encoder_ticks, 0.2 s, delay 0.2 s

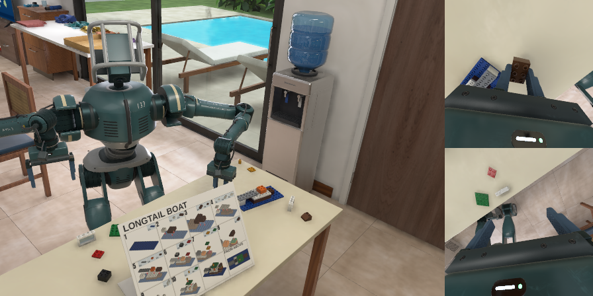R joints 106 74 -82 126 107 -106 54, 332 -300 268, 0 1 -100, 0 -100 -1, 110. L joints 61 74 -71 123 79 -87 -3, 357 311 84, -1 0 -100, -78 -62 1, 30. Torso joints 323. Base. Camera 1513 -332 967, -78 43 -46, 46 89 6
3250,2896,1114,3479,3270,847,2662,110,2744,2888,1237,3448,2946,1061,2012,30,323,0,0,2048

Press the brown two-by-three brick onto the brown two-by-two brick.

3250,2895,1114,3479,3270,847,2663,110,2721,3022,1257,3347,3000,1115,1643,12,323,0,0,2048
